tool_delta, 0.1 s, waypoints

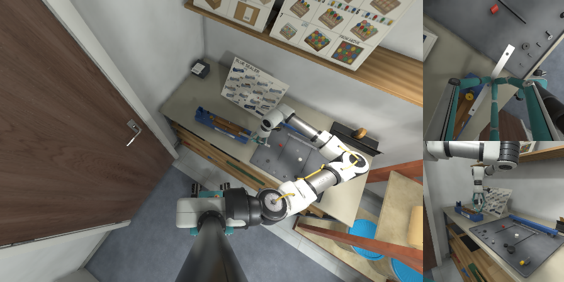R 291 987 383, 0 100 0, -47 0 -88, 6, tips 0 -13 198, 5 5 196, -4 5 197. Base. Camera 1102, -1 93 36, 100 1 0

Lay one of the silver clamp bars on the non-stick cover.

R415501493500500500494t500508498i495495498m505494498 B500500500
